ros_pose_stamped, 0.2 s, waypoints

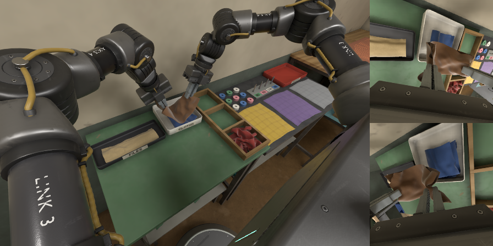R 588 -194 175, 6 37 -93, -11 -92 -38, 9. L 600 -75 176, 6 -38 -92, -12 -92 37, 3. Base. Camera 162 175 615, 52 -43 -74, -60 -80 5
right_pose: {position: {x: 0.5884, y: -0.1941, z: 0.1753}, orientation: {x: -0.979, y: 0.058, z: -0.019, w: 0.192}}
right_gripper: {position: 0.0093}
left_pose: {position: {x: 0.5998, y: -0.0747, z: 0.1758}, orientation: {x: 0.980, y: -0.053, z: 0.040, w: 0.190}}
left_gripper: {position: 0.0027}
base: {forward: 0.0000, left: 0.0000, turn_left: 0.000}

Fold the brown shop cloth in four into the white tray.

right_pose: {position: {x: 0.6125, y: -0.2156, z: 0.1720}, orientation: {x: -0.979, y: 0.061, z: -0.024, w: 0.192}}
right_gripper: {position: 0.0051}
left_pose: {position: {x: 0.6250, y: -0.0963, z: 0.1726}, orientation: {x: 0.979, y: -0.052, z: 0.044, w: 0.191}}
left_gripper: {position: 0.0000}
